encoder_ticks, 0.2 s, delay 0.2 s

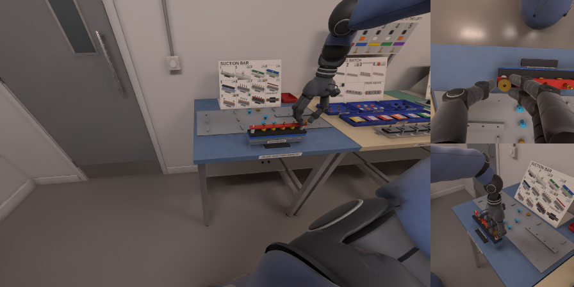R joints 13 135 -21 120 -63 35 48, 444 -670 108, -1 0 -100, 39 92 -1, 25, tips 0 -25 177, 15 23 178, -15 23 178. Torso joints 459. Base. Camera 128 -47 428, 69 -36 -63, -47 -88 0
2191,3583,1811,3410,1331,2446,2592,25,0,-25,177,15,23,178,-15,23,178,459,0,0,2048

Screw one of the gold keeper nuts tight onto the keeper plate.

2169,3621,1787,3410,1393,2460,2099,25,0,-24,177,15,22,178,-15,23,178,459,0,0,2048
